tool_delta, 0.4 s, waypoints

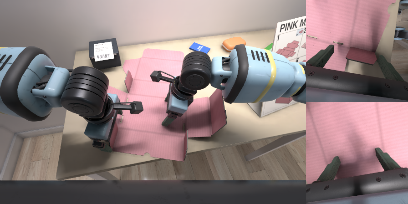R 49 458 273, -26 96 4, 15 0 99, 89. L -120 425 188, 1 100 8, -15 8 -98, 110. Base. Head 0 56. Camera 1275, 0 83 56, 100 0 0

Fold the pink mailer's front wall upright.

R497499510501500500501 L500497500500500500500 B501500500 E501500
